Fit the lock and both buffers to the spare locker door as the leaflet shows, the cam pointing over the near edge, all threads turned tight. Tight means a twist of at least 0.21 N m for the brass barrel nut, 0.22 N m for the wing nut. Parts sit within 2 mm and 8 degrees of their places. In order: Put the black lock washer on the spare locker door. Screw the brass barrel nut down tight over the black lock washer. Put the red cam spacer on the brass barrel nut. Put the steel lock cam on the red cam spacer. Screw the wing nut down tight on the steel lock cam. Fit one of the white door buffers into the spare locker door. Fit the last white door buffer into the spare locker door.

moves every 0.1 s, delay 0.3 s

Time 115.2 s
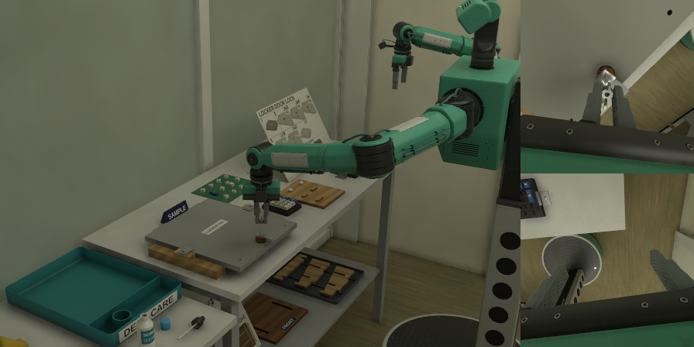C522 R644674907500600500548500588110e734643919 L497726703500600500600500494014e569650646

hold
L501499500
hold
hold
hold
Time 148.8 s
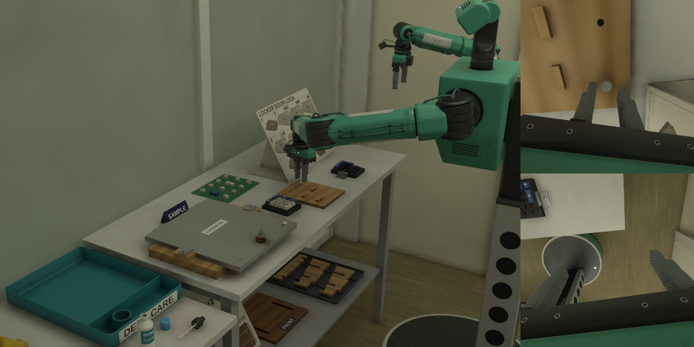C522 R644674908500600500548500588110e733643919 L539746830500600500435500576027e547667739

hold
hold
L501499498500500500481
hold
hold
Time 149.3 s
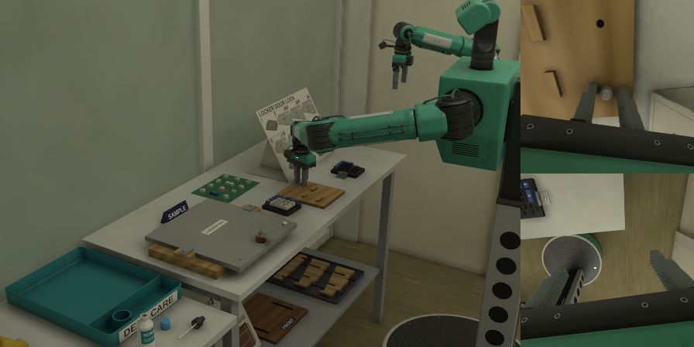C522 R644674908500600500548500588110e733643919 L539749830500600500435500576027e547668740

hold
L500498499
L500493499
L501486499
L501482499
L501481499
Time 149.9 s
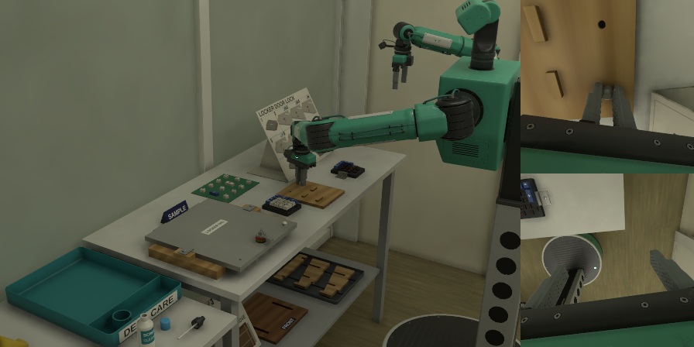C522 R644674908500600500548500588110e733643919 L539748830500600500435500576014e547668739

L500484499
L500488498
L501492499
L501495499
hold
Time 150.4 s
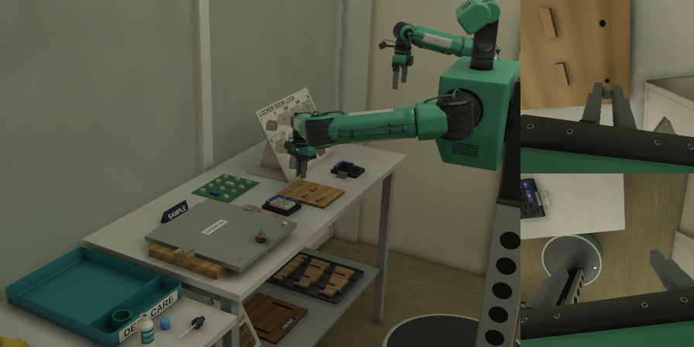C522 R644674908500600500548500588110e733643919 L539740830500600500435500576014e546663738

L500498499
hold
hold
L500492498
L499483495
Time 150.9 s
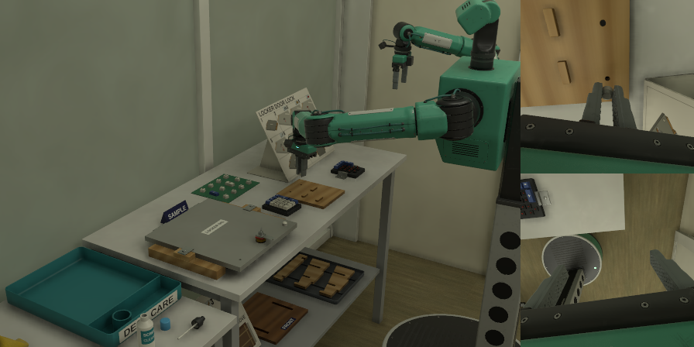C522 R644674908500600500548500588110e733643919 L539739830500600500435500576014e546663738

L495477483
L491476468
L485482451
L481491440
L479495436e499493444
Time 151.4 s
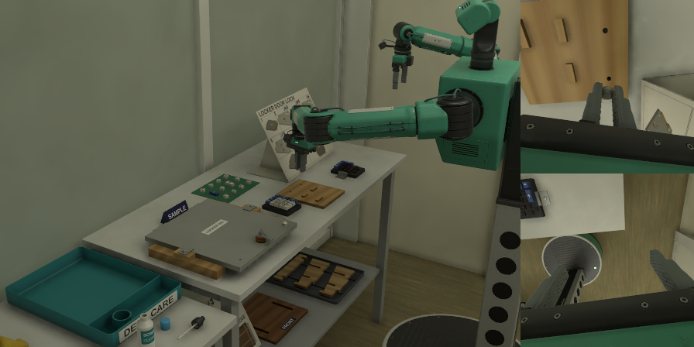C522 R644674908500600500548500588110e733643919 L537731824500600500435499576014e544658731

L479495436e502491446
L479496437
L479496437499499500500
L478495436
L479496436
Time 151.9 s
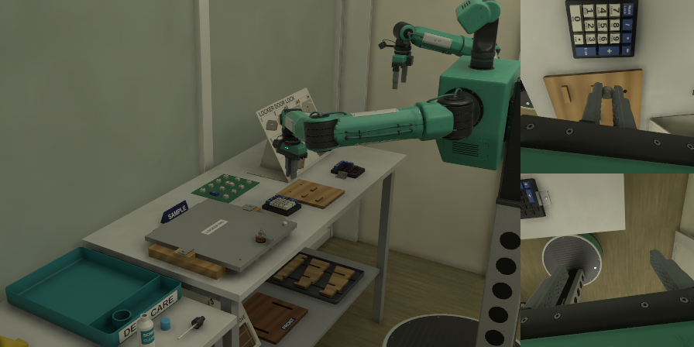C522 R644674908500600500548500588110e734643919 L525728791500600501435500576014e543654700

L479496436
L479496436
L479496436e519494460
L479496437e520493463
L479495437
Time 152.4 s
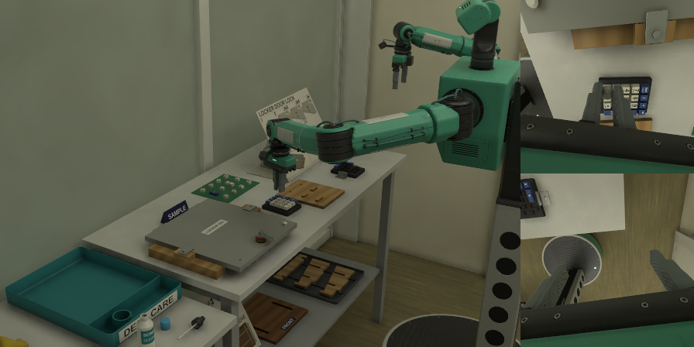C522 R644674907500600500548500588110e734643919 L512726757500600500434500575014e551652673

L479495437
L479495437
L479495437
L480496437
L480496437
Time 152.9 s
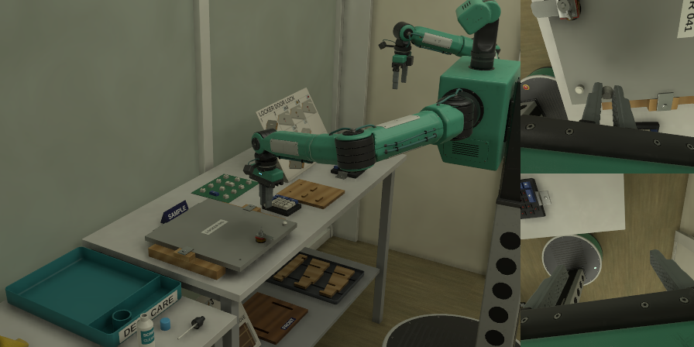C522 R644674907500600500548500588110e734643919 L500724724500600500434500575014e562650655

L479495437
L480496438e507498492
L481501442500499501500e503498496
L483507449
L489514466
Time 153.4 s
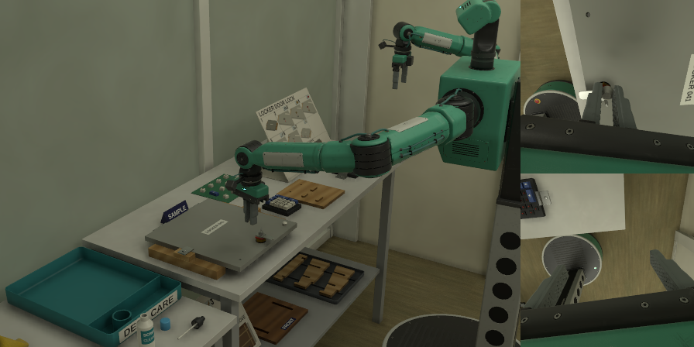C522 R644674907500600500548500588110e733643919 L488722693501600500434500575014e568650647

L495520483
L499518494
L500512499
L501507501
L502503501
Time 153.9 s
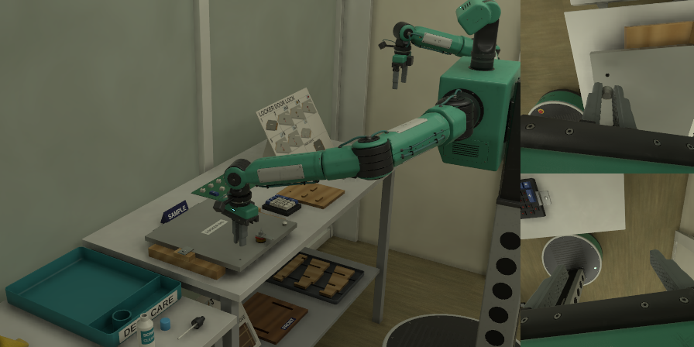C522 R644674907500600500548500588110e733643920 L481730674500600500434500575014e569651647

L502501500
hold
hold
hold
hold
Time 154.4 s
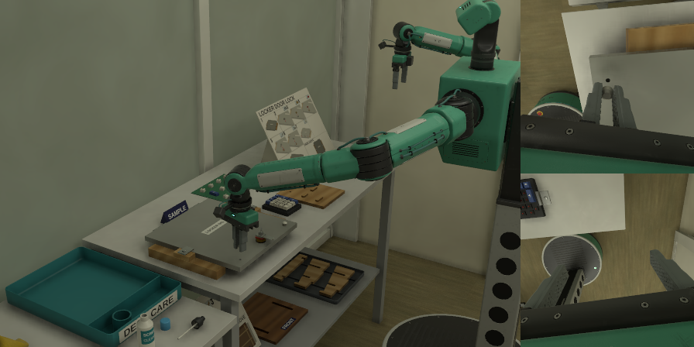C522 R644674907500600500548500588110e733643920 L481732674500600500434500575014e568652647

hold
L502498502
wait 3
L501500500
L501501500
L501503500
L500504500
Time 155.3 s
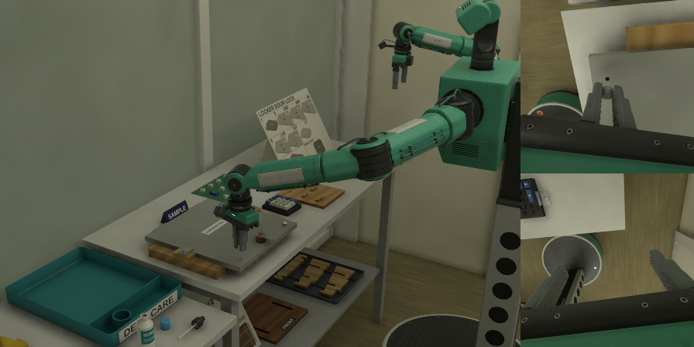C522 R644674907500600500548500588110e733643920 L482732675500600500434500575014e568652647

L500504500
L501504500
L501504499
L501504499
L501504500
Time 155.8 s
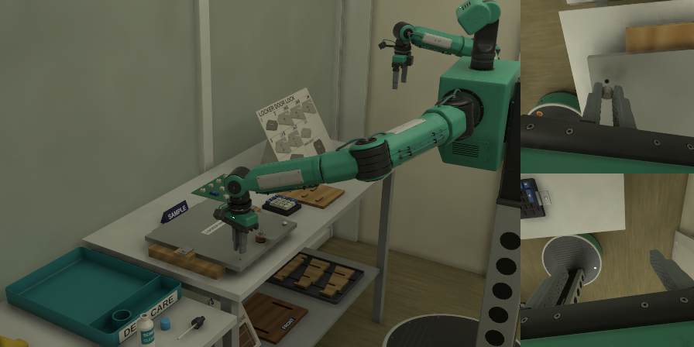C522 R644674907500600500548500588110e733643920 L481735675500600500434500575014e568653648

L501504500
L501504500
L502504500
L501504500
L501503500
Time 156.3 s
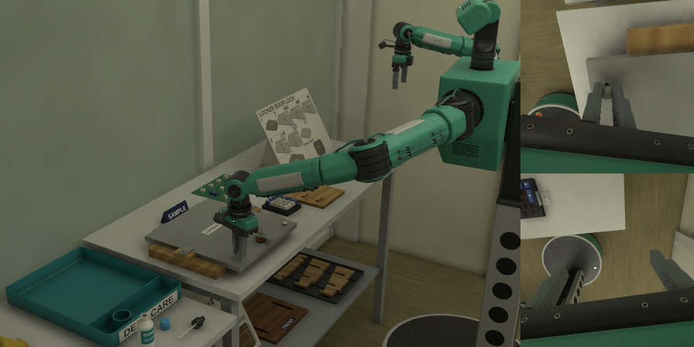C522 R644674907500600500548500588110e733643920 L481737675500600500434500575014e567654649

L501503501
L501504500
L501504500
L501504500
L501505500
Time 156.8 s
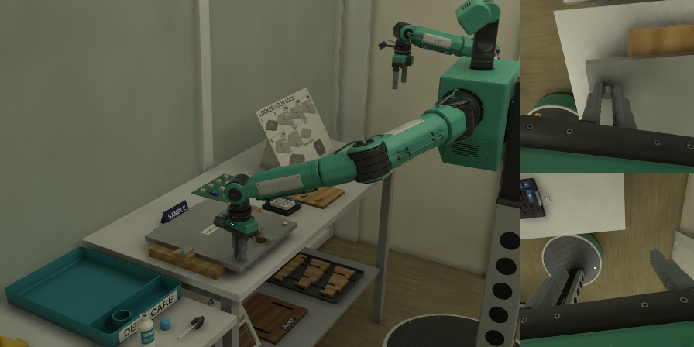C522 R644674907500600500548500588110e733643920 L481740675500600500434500575014e567655649

L501506500
L501507500
hold
L501500500
hold
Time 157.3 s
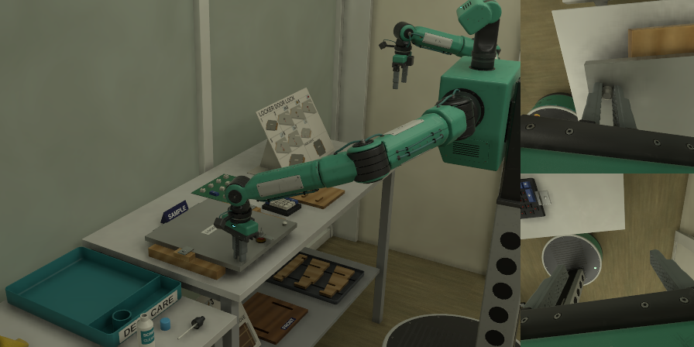C522 R645674907500600500548500588110e733643920 L481741675499600500433499575014e567655650

hold
hold
hold
hold
L501500500500500500510
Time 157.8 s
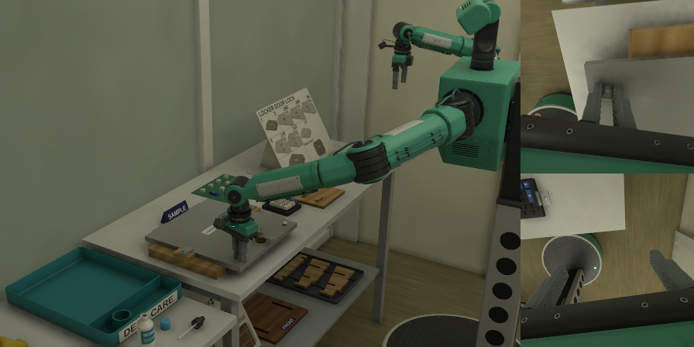C522 R644674907500600500548500588110e733643920 L481741675500600500434500575014e567655650

hold
hold
hold
L502496499
L502489499
L503477499500500500540
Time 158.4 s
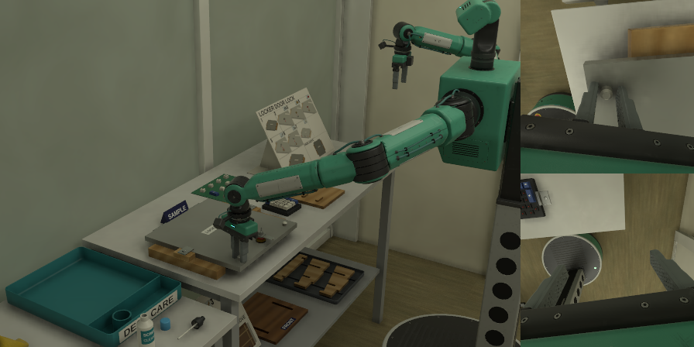C522 R644674907500600500548500588110e733643920 L481741675500600500434500575024e566655650

L505464498500500500540
L508455496500500500540
L511452495500500500536
L511457494
L508467495
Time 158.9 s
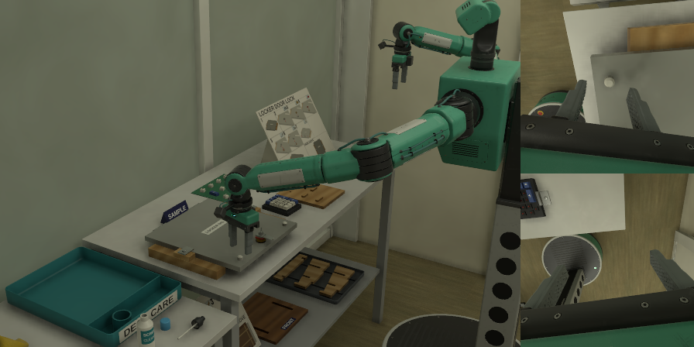C522 R644674907500600500548500588110e733643920 L483727674500600500434500575072e570651645

L506478497
L504486498500500500500
L503491499
L502494500
L502496500
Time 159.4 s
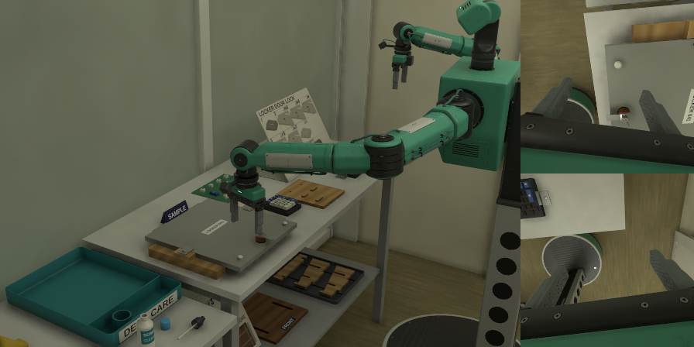C522 R644674907500600500548500588110e733643920 L486712671500600500433500575090e575648641

hold
hold
hold
hold
hold
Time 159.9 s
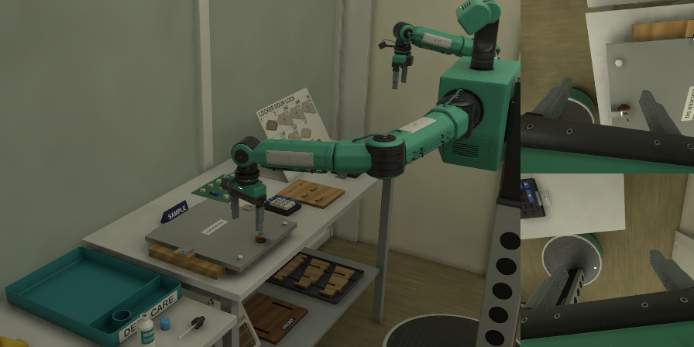C522 R644674907500600500548500588110e733643920 L487710671500600500433500575090e575648640

hold
hold
hold
hold
hold
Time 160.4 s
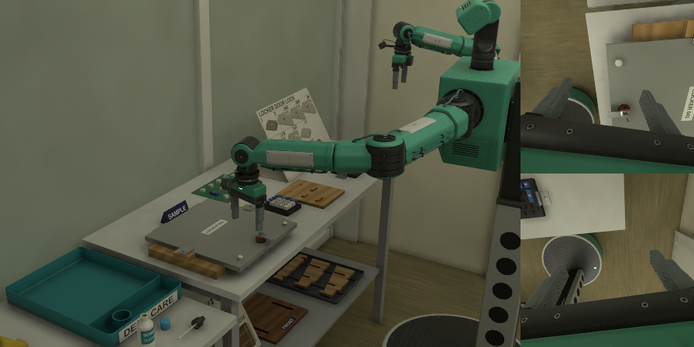C522 R644674907500600500548500588110e733643920 L487710671500600500433500575090e575648640

done
